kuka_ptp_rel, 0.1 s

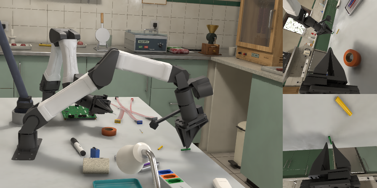R joints 0 54 48 57 85 -17, 594 -296 823, 35 8 -93, -31 95 -4, 15. L joints 63 28 136 -63 118 108, 333 -137 891, 82 -56 -16, -25 -10 -96, 2. Camera 262 -1534 1277, 13 97 -22, 99 -12 6

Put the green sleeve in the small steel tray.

R: PTP_REL {A1 0.00, A2 0.08, A3 0.51, A4 -0.61, A5 0.00, A6 0.00}
L: GRIP(0.0)
